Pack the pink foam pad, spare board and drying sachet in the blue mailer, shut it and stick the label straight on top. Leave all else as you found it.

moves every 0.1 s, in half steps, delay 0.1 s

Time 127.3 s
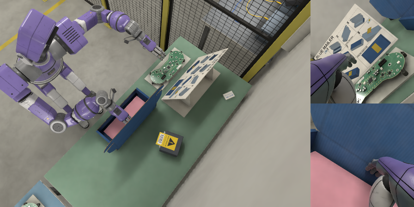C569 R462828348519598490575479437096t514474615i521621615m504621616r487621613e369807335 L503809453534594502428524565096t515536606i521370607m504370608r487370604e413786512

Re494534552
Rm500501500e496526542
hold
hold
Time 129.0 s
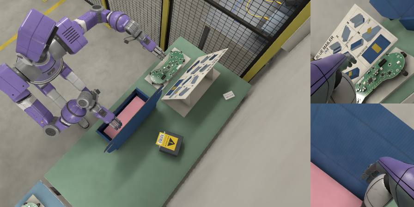C569 R444807336521596484580474447083t515493624i521591625m504591625r487588621e358810328 L503809453534594502428524565096t515536606i521370607m504370608r487370604e413786512

R411500427491486504500t500511500i500497500m500497500
R410502431491486504500t500503500i500497500m500498499
R408502432491486504500t500508501i500493500m500496500
R405502436491486504500t500503500i499500500m500500501
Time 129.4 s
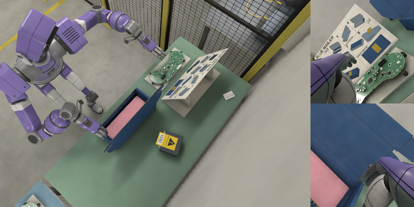C569 R426807321521596480586472457064t515506625i521584625m504584625r488585621e337810318 L503809453534594502428524565096t515536606i521370607m504370608r487370604e413786512

R402502439493488505500t500505500i500499500m500499500
R401502445493488503500t500500499i500503500m500502500
R398500451493490503500
R393498456493490503500m500501500
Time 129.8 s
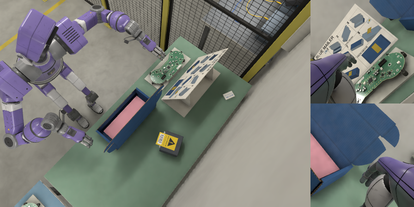C569 R406807308521595477590472467057t515510625i521582625m504583625r487585621e309803312 L503809453534594502428524565096t515536606i521370607m504370608r487370604e413786512

R403494466495490503500
R416494473495490503500e387426526
R425494479495492503500e419482549
R446496485e450516547
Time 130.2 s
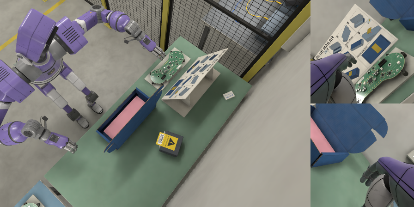C569 R386806301521594474593472476060t515509624i521584625m504584625r487585621e281786313 L503809453534594502428524565096t515536606i521370607m504370608r487370604e413786512

R473498491498500502500
hold
R498502498
hold
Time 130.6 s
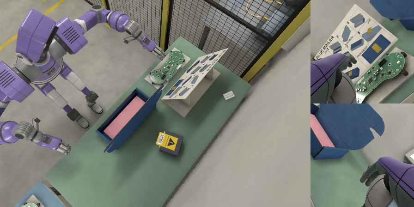C569 R379805299521594473594472478060t515509624i521584625m504584625r487585621e275788320 L503809453534594502428524565096t515536606i521370607m504370608r487370604e413786512

hold
hold
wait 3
R500502500
hold
